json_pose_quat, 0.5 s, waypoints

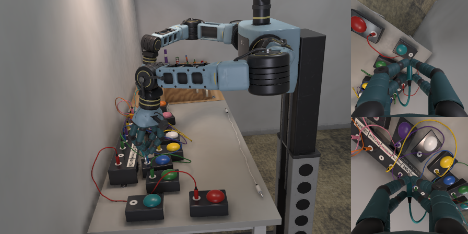R 517 -167 272, 20 -1 -98, -70 70 -15, 0, tips 19 -5 131, 19 8 130, -19 13 131, -19 -13 131. L 475 356 269, 18 -4 -98, 82 56 13, 0, tips 19 7 130, 19 -7 130, -19 -13 131, -19 13 132. Base. Camera 355 1197 705, 3 -92 -38, -100 0 -8
{"right": {"position": [0.517, -0.167, 0.272], "rotation": [0.092, -0.383, 0.918, -0.043], "gripper": 0.000, "thumb": [0.019, -0.005, 0.131], "index": [0.019, 0.008, 0.130], "middle": [-0.019, 0.013, 0.131], "ring": [-0.019, -0.013, 0.131]}, "left": {"position": [0.475, 0.356, 0.269], "rotation": [0.090, 0.470, 0.878, 0.024], "gripper": 0.000, "thumb": [0.019, 0.007, 0.130], "index": [0.019, -0.007, 0.130], "middle": [-0.019, -0.013, 0.131], "ring": [-0.019, 0.013, 0.132]}, "base": [0.000, 0.000, 0.000]}

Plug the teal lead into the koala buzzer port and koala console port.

{"right": {"position": [0.590, -0.033, 0.232], "rotation": [0.237, -0.272, 0.931, 0.061], "thumb": [0.019, -0.003, 0.130], "index": [0.019, 0.005, 0.130], "middle": [-0.019, 0.008, 0.129], "ring": [-0.019, -0.008, 0.129]}, "left": {"position": [0.520, 0.343, 0.224], "rotation": [0.232, 0.385, 0.890, -0.079], "thumb": [0.019, 0.005, 0.130], "index": [0.019, -0.003, 0.129], "middle": [-0.019, -0.007, 0.129], "ring": [-0.019, 0.007, 0.130]}}
